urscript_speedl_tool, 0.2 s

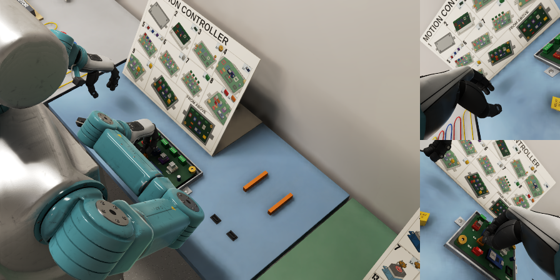R -158 1069 828, 7 100 6, 75 -9 66, 0, tips 16 41 124, 21 52 125, 5 51 125. L -284 1036 1009, -6 100 -2, -74 -6 -67, 36, tips 15 -21 124, 21 -72 125, 5 -73 125. Base. Camera 1917, 1 78 63, 100 -1 0

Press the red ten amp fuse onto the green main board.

speedl(in_tool([-0.004, -0.005, 0.015, 0.00, 0.00, 0.00]), a=5) # right
rq_move(255) # right
set_thumb([0.000, 0.000, 0.000]) # right
set_index([0.000, 0.000, 0.000]) # right
set_middle([0.000, 0.000, 0.000]) # right
speedl(in_tool([0.000, 0.000, 0.000, 0.00, 0.00, 0.00]), a=5) # left
rq_move(158) # left
set_thumb([0.000, 0.000, 0.000]) # left
set_index([0.000, 0.000, 0.000]) # left
set_middle([0.000, 0.000, 0.000]) # left
set_base([0.000, 0.000, 0.00])
